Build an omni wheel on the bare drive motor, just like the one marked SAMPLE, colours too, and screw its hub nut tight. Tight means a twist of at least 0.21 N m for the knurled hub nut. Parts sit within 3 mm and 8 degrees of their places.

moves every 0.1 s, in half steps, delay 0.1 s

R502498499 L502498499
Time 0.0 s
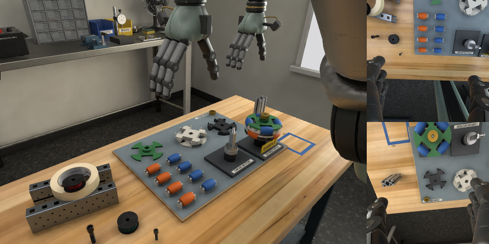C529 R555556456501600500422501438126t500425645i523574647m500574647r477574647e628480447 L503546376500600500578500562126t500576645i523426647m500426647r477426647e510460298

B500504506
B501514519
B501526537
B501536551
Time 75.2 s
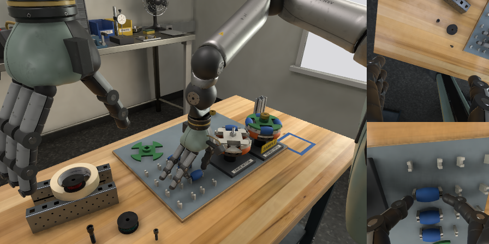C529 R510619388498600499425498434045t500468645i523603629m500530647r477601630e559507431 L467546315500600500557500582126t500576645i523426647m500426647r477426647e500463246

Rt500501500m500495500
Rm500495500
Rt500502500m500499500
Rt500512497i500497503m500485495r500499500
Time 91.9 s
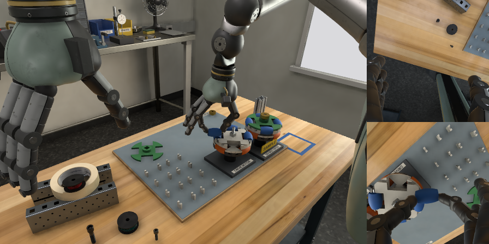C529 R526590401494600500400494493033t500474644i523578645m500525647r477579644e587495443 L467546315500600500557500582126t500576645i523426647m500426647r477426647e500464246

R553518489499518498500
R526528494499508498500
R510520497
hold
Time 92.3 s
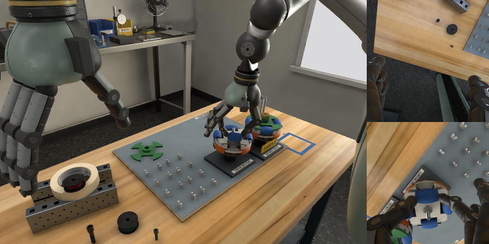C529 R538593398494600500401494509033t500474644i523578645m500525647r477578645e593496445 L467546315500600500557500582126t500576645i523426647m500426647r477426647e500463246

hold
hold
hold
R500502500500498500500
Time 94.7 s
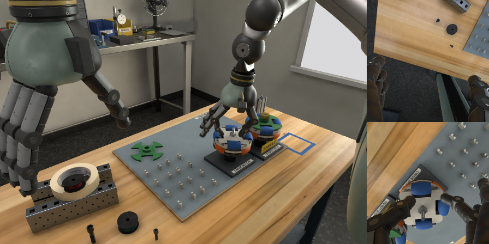C529 R534592400494600500400494502041t500470644i523586641m500529647r477585641e592496445 L467546315500600500557500582126t500576645i523426647m500426647r477426647e500463246

R402506534502466499500t500498501r500512492e440502475
R395514534502458499500i500508494r500510493e431508472
R398516535502456499500e427508467
R398520535502454499500i500504497r500504497e424510460
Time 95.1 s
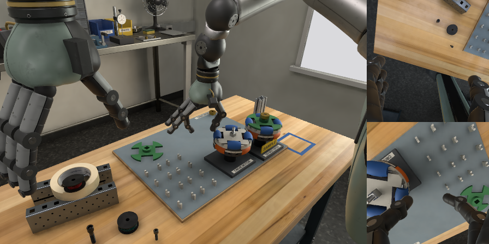C529 R512594407497600499403497475048t500467645i523600632m500532646r477600632e580496440 L467546315500600500557500582126t500576645i523426647m500426647r477426647e500464246

R401524535502452499500e421516454
R401526535503452500500e419522448
R402530534503454500500r500501499e418528441
R408536531503460500500
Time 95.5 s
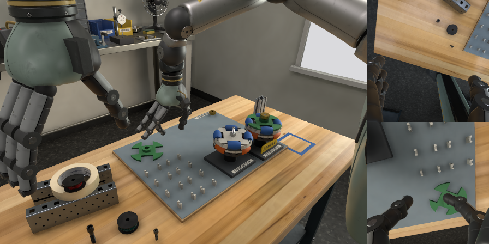C529 R489600415499600498418499443047t500467645i523602630m500532646r477601631e562499430 L467546315500600500557500582126t500576645i523426647m500426647r477426647e500463246

R415540530503464500500e427560442
R430544526501470502500e436572450
R450548519501478502500e450568456
R475546511501488502500e469554473
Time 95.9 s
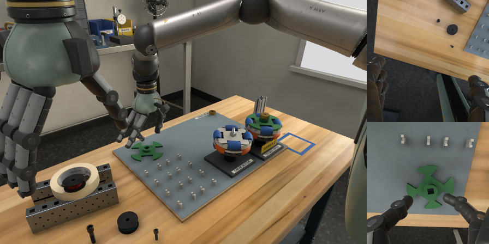C529 R472609421501600499435499424047t500467645i523602630m500532646r477601630e546510417 L467546315500600500557500582126t500576645i523426647m500426647r477426647e500464246

R493538504501494502500e483542486
R501520502
hold
R504498499501500502500
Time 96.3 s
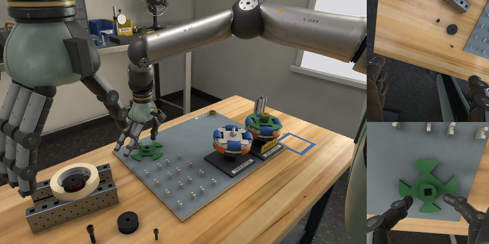C529 R469616422500600499439500421047t500467645i523602630m500532646r477601630e541519414 L467546315500600500557500582126t500576645i523426647m500426647r477426647e500464246

hold
hold
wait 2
R504498502
R505498503
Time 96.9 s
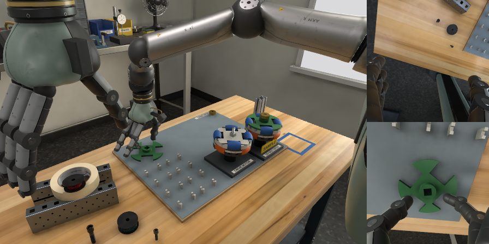C529 R470616422500600500439500421047t500467645i523602630m500532646r477601630e542518414 L467546315500600500557500582126t500576645i523426647m500426647r477426647e500464246

hold
hold
hold
R505514496t500504500m500497500r500501499
R505526496500498500500t500505500m500495500
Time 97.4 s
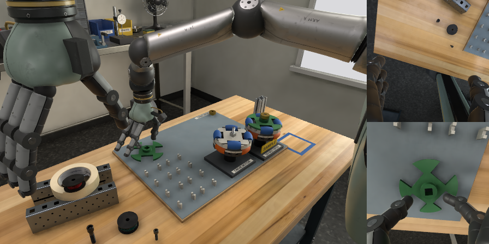C529 R470616422500600500439500421047t500467645i523602630m500532646r477601630e542518415 L467546315500600500557500582126t500576645i523426647m500426647r477426647e500464246

R505528496t500505500
R503520500t500506500m500495500r500502498
R503510500t500506500m500495500
Rt500506500m500495500
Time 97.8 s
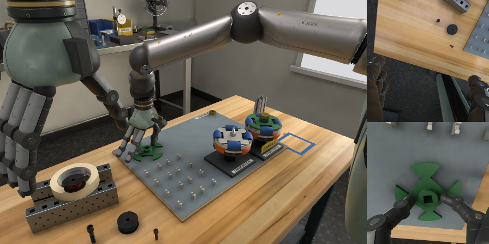C529 R470622422500600500439500421037t500472645i523602630m500527646r477601631e541522414 L467546315500600500557500582126t500576645i523426647m500426647r477426647e500464246

Rt500505500m500495500
Rt500506500m500501500
Rt500502499m500497499
Rt500507498i500499501m500489497r500500499
Rt500511496i500495504m500481494r500497503
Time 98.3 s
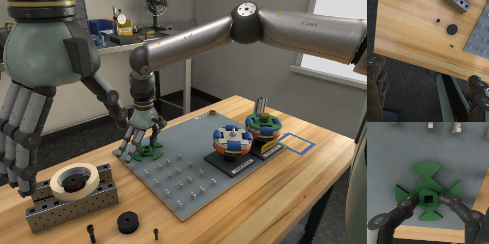C529 R470622422500600500439500421030t500477645i523602630m500524647r477600631e541522414 L467546315500600500557500582126t500576645i523426647m500426647r477426647e500464246

Rt500513496i500492507m500480493r500494505
Rt500513495m500480493r500494505
Ri500494505r500494504
Ri500494505r500495503
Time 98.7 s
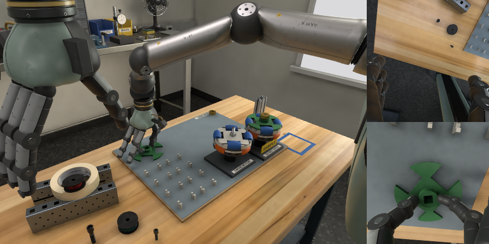C529 R470622422500600500439500421027t500478645i523596635m500522646r477595636e541522414 L467546315500600500557500582126t500576645i523426647m500426647r477426647e500464246

Rt500513496r500496503
R504496499r500494504
R506480498i500498502
R510458499500502500500i500497502r500499501
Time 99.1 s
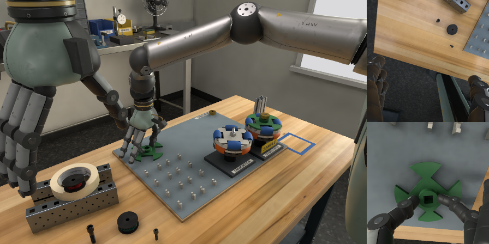C529 R470622422500600500439500420026t500478645i523589640m500522646r477589640e541522414 L467546315500600500557500582126t500576645i523426647m500426647r477426647e500464246

R527436498500504500500i500499501r500500499
R549428492500506500500
R569428491500506500500r500499500
R585434488500508500500r500495503
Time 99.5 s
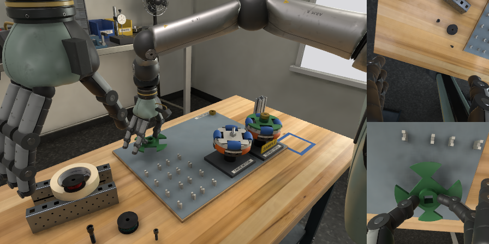C529 R475610421500600500437500422026t500478645i523587641m500522646r477585642e547513420 L467546315500600500557500582126t500576645i523426647m500426647r477426647e500464246

R593442486500510500500r500494503e574450555
R599448484499510498500e576456548
R601454482499508498500
R602458484499508498500r500498501e578464536
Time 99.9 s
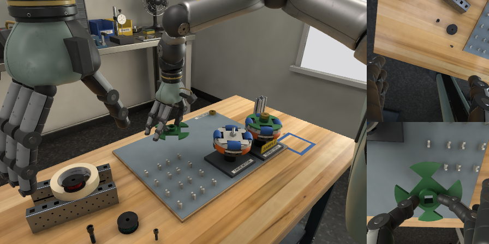C529 R495597418499600501432500426026t500478645i523588641m500522646r477580644e564501433 L467546315500600500557500582126t500576645i523426647m500426647r477426647e500463246

R602464484499510498500e577458526
R605468481499510498500e577470526
R603474483499508498500e576484527
R599478484499508498500e572490523
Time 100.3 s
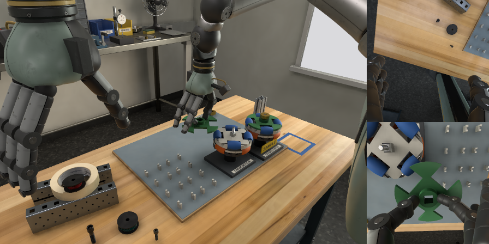C529 R517589414499600501428500431026t500478645i523588641m500522646r477578645e583494441 L467546315500600500557500582126t500576645i523426647m500426647r477426647e500464246

R586486487499506498500e563482509
R572494489499504496500e551482504
R550508491499504496500e528496505
R532518494
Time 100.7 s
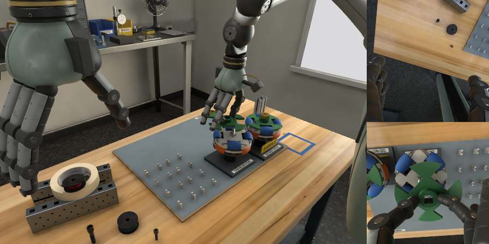C529 R535586411499600500425500434026t500478645i523588641m500522646r477578645e598490444 L467546315500600500557500582126t500576645i523426647m500426647r477426647e500464246

R515514495
R504504499
hold
hold
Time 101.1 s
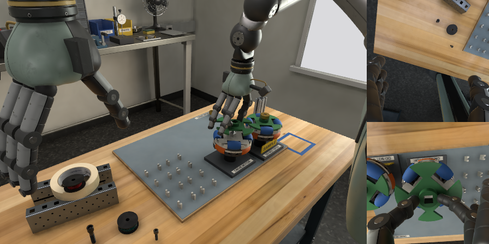C529 R539588410500600500424500435026t500478645i523588641m500522646r477578645e600491445 L467546315500600500557500582126t500576645i523426647m500426647r477426647e500464246

hold
hold
R500498497
hold
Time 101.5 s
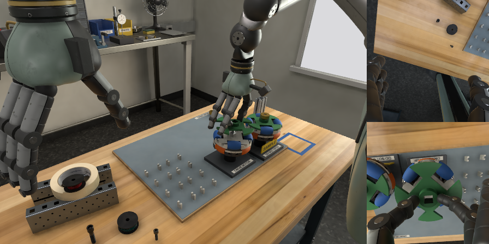C529 R539588410501600500424500435026t500478645i523588641m500522646r477578645e600491445 L467546315500600500557500582126t500576645i523426647m500426647r477426647e500463246

R500500497
hold
hold
hold
R501506502
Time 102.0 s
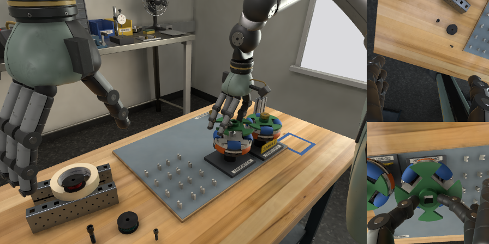C529 R539588410501600500424500435026t500478645i523588641m500522646r477578645e599491445 L467546315500600500557500582126t500576645i523426647m500426647r477426647e500464246

R503514503
R503520503
R503522500
R502518499
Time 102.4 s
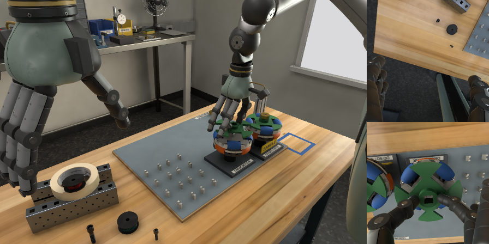C529 R539591410501600500424500435026t500478645i523588641m500522646r477578645e599493445 L467546315500600500557500582126t500576645i523426647m500426647r477426647e500464246

R502512499
R502510499501496502500
R503510500501494502500
R503508500500504500500
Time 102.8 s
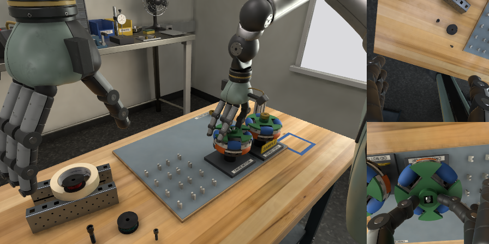C529 R539595410500600500425500434026t500478645i523588641m500522646r477578645e597495446 L467546315500600500557500582126t500576645i523426647m500426647r477426647e500463246

R502506499498514501500
R502506499500508500500
R502504499500496500500
R502500499
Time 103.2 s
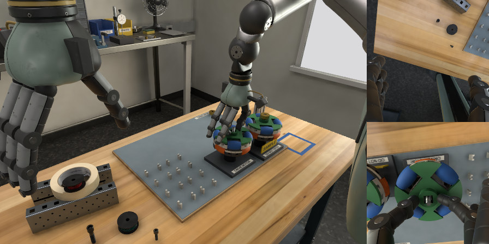C529 R539597410500600500422500438026t500478645i523588641m500522646r477578645e597496446 L467546315500600500557500582126t500576645i523426647m500426647r477426647e500464246

hold
hold
Rt500507498m500490497
R502500499500498500500t500499500m500499500
Rm500501500
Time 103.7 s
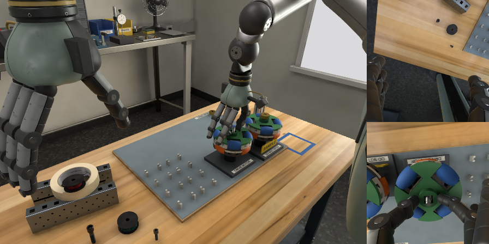C529 R539597410500600500423500436027t500478645i523588641m500522646r477578645e597496446 L467546315500600500557500582126t500576645i523426647m500426647r477426647e500464246

R503496500t500499500
R503482500t500499500e506486495
R503468503500498500500t500499500m500501500
R500462524500484500500t500495500i500502499m500504500r500503499
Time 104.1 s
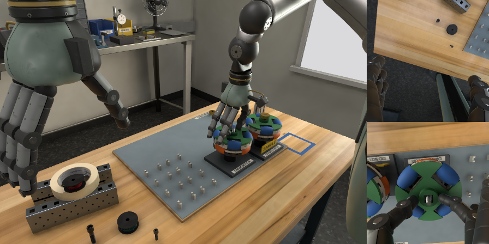C529 R539595410500600500424500435030t500476645i523588641m500524647r477578645e598495446 L467546315500600500557500582126t500576645i523426647m500426647r477426647e500464246

R496466551501468502500t500492500i500507495m500507500r500513493
R495478578501452502500r500517490
R496490593500438500500t500495500i500510492r500516489
R495502596502434499500r500510492e517502504
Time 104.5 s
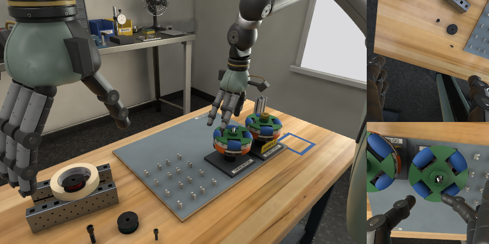C529 R538589421500600500440500420042t500470645i523592638m500530647r477589640e604493446 L467546315500600500557500582126t500576645i523426647m500426647r477426647e500464246

R494506589503432500500i500507494r500508494e508500501
R494508582503432500500i500507494e504502502
R495510578501432502500i500504497r500504497e496504501
R495512578501430502500i500504496e494512505
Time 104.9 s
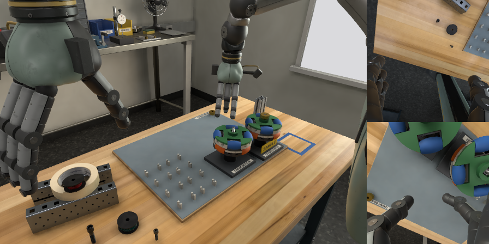C529 R537590441500600500487500401045t500468645i523599633m500531647r477601630e607494447 L467546315500600500557500582126t500576645i523426647m500426647r477426647e500464246

R496514575503432500500i500502498e489522509
R496516575503432500500e485520507
R494518573501432502500e485522507
R496520572501432502500e482524507
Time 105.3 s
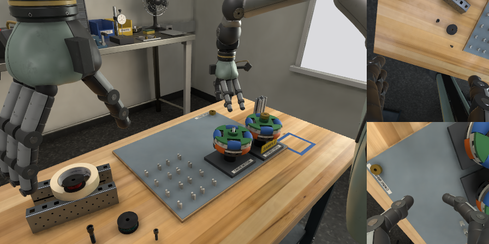C529 R536593458500600499538499408045t500468645i523602629m500531647r477603629e606498449 L467546315500600500557500582126t500576645i523426647m500426647r477426647e500464246

R496522575503432500500e478530508
R496526575504432502500e471528506
R497532576503432500500e467532505
R495538578503434500500e460542505
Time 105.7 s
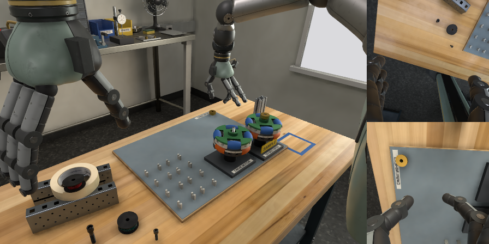C529 R535599474500600500579500438045t500468645i523602629m500531647r477603629e601503450 L467546315500600500557500582126t500576645i523426647m500426647r477426647e500463246

R494546576501436502500e457552505
R497552558501448502500e463550503
R498554541503460500500e466546500
R498546520503476500500e480540501
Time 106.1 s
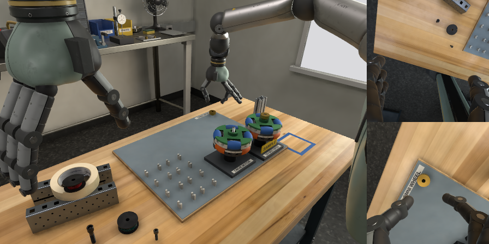C529 R534609491500600499598500480046t500468645i523602629m500531647r477603629e593513451 L467546315500600500557500582126t500576645i523426647m500426647r477426647e500464246

R500536506501488502500e486534502
R502520499501494502500
hold
hold
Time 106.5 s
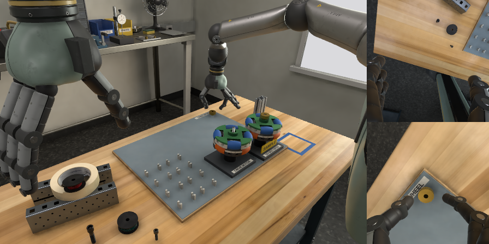C529 R533618494500600500600500492046t500468645i523602629m500531647r477603629e591520452 L467546315500600500557500582126t500576645i523426647m500426647r477426647e500464246

hold
hold
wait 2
R502496496
hold
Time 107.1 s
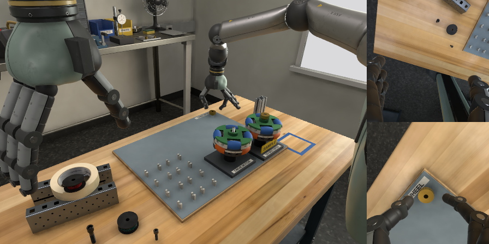C529 R533618493500600500600500492046t500468645i523602629m500531647r477603629e591520452 L467546315500600500557500582126t500576645i523426647m500426647r477426647e500464246

hold
hold
R496512495t500504500m500497500
R494524492t500505500m500495500
R495526494t500505500m500495500
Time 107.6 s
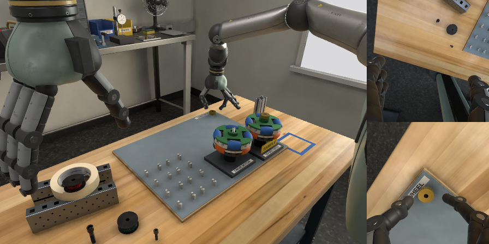C529 R533618493500600500600500492045t500468645i523602629m500530647r477603629e591520452 L467546315500600500557500582126t500576645i523426647m500426647r477426647e500464246

R497518497t500505500m500495500
Rt500505500m500495500
R503500497t500505500m500495500
Rt500505500m500495500
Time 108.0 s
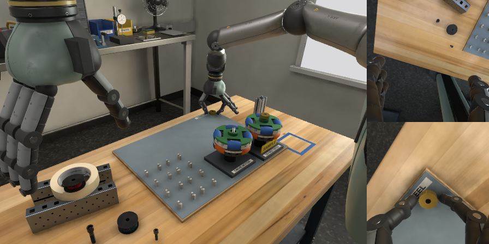C529 R532623492500600500600500492033t500474645i523602629m500524647r477603629e589523452 L467546315500600500557500582126t500576645i523426647m500426647r477426647e500464246

R502498499t500505500m500495500
Rt500501500m500499500
Rt500504498i500498501m500493497r500499501
Rt500508497i500494505m500486495r500496504
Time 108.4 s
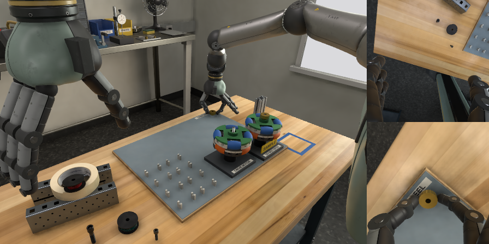C529 R532623492500600500600500492027t500477645i523602629m500522647r477603629e589523452 L467546315500600500557500582126t500576645i523426647m500426647r477426647e500464246

Rt500511496i500494505m500483494r500492506
Ri500494505r500493506
Ri500494505r500494505
Ri500493505r500493505
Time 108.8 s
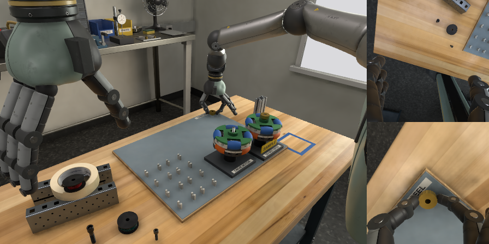C529 R532623492500600500600500492024t500478645i523596634m500520646r477596635e589523452 L467546315500600500557500582126t500576645i523426647m500426647r477426647e500464246

Ri500493504
R502494499i500493504
R502478496500496500500i500493504r500495503
R502458487500490500500i500493504r500495503
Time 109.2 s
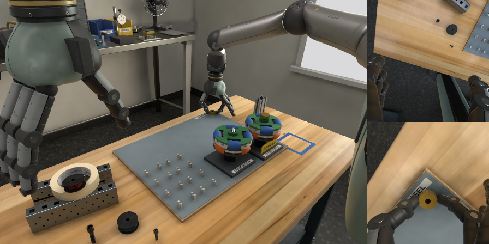C529 R532623492500600500600500492024t500478645i523588640m500520646r477589640e589522452 L467546315500600500557500582126t500576645i523426647m500426647r477426647e500464246

R502440469500480500500i500493504r500495503
R507430449500470500500
R507430428500458500500
R510436413500450500500
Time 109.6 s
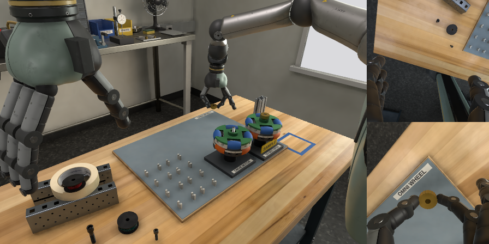C529 R532612487500600500600500507024t500478645i523580644m500520646r477584643e595515452 L467546315500600500557500582126t500576645i523426647m500426647r477426647e500464246

R509444403499446498500
R509452400499444498500
R509456397499440498500
R509462397500438500500
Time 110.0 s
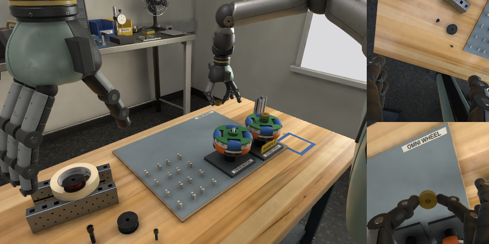C529 R534599467500600500589500546024t500478645i523579645m500520646r477584643e604506452 L467546315500600500557500582126t500576645i523426647m500426647r477426647e500464246

R510466392500436500500
R511468393499440498500
R510472394499442498500e491462484
R508474393499444498500e486456480
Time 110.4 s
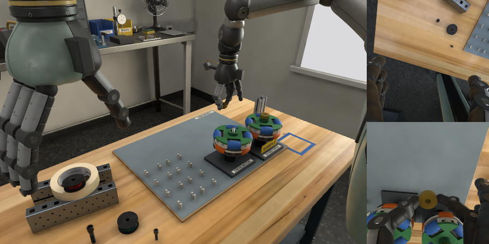C529 R536592444500600501559499581024t500478645i523579645m500520646r477584643e607501450 L467546315500600500557500582126t500576645i523426647m500426647r477426647e500464246

R510478394499448498500e480466483
R509484403497456500500e477478485
R507490413497464500500
R508496430499474498500
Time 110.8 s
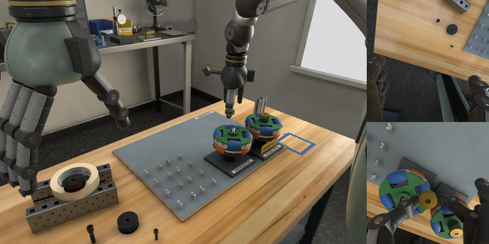C529 R538587421500600501523499597024t500478645i523579645m500520646r477584643e604493446 L467546315500600500557500582126t500576645i523426647m500426647r477426647e500464246

R505508451500482500500
R502518469498490501500
R502512487
hold
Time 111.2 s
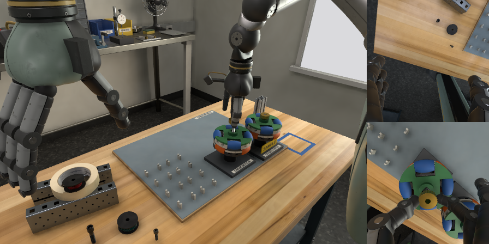C529 R538589410500600501508499600024t500478645i523579645m500520646r477584643e599492445 L467546315500600500557500582126t500576645i523426647m500426647r477426647e500464246

hold
R503498497
R503500497
R503502500
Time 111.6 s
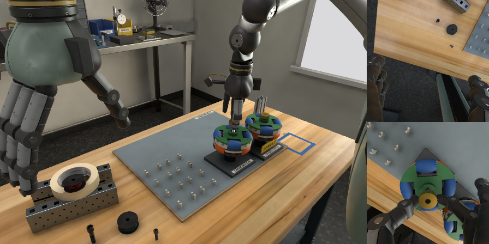C529 R539589410500600500508500600024t500478645i523579645m500520646r477584643e599493445 L467546315500600500557500582126t500576645i523426647m500426647r477426647e500464246

R503504500
R503506500
R504506499
R502506499
